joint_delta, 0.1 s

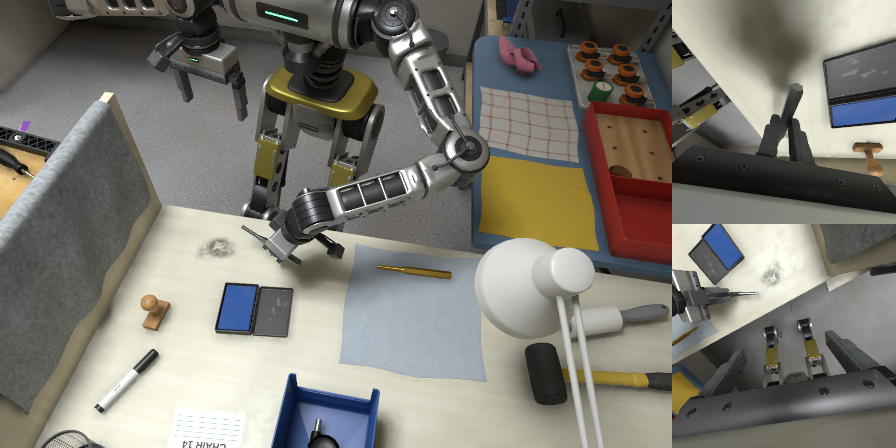R joints 104 19 -77 107 -72 103 -89, 341 -22 1068, 0 0 -100, 0 -100 0, 110. L joints 60 48 -72 96 -87 72 -60, 433 145 823, -9 -45 -89, 98 -19 0, 14. Torso joints 380. Base. Camera 899 476 1632, -56 -24 -79, -42 91 2

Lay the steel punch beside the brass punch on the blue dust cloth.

L493502494493518530395486 B500500500
